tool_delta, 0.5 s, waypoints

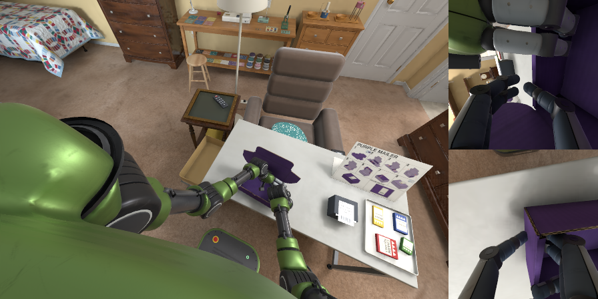R 301 960 254, -1 97 24, -86 -13 49, 4, tips 0 0 144, 12 21 145, -12 21 145. L 326 900 314, 79 47 -39, -32 86 39, 6, tips 0 9 144, 12 -14 147, -12 -14 146. Base. Camera 1713, 0 84 54, 100 0 0

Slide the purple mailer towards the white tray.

R498501501500500500496t500520487i500486495m500486495 L497475486500501500540t500539505i500501499m500500500
